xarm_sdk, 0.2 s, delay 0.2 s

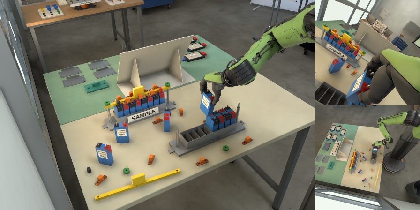R 271 -419 239, 4 -18 -98, 20 -96 18, 50, tips 15 13 124, 24 78 125, 7 78 125, -10 43 56. Base. Camera 686 395 879, -20 -77 -60, -96 27 -4
arm.set_servo_cartesian([270.9, -418.7, 238.8, 169.4, 0.0, 11.6])
arm.set_gripper_position(442)
arm.move_thumb(14.8, 13.1, 124.4)
arm.move_index(23.5, 78.0, 125.3)
arm.move_middle(6.5, 78.0, 125.1)
arm.move_ring(-10.0, 42.8, 55.8)
base.move(0.0, 0.0, 0.0)

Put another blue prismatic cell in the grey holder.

arm.set_servo_cartesian([269.2, -421.6, 213.3, 171.2, 0.1, 10.6])
arm.set_gripper_position(310)
arm.move_thumb(18.6, 45.1, 116.4)
arm.move_index(22.7, 61.4, 122.3)
arm.move_middle(6.1, 61.4, 120.3)
arm.move_ring(-10.0, 42.8, 55.7)
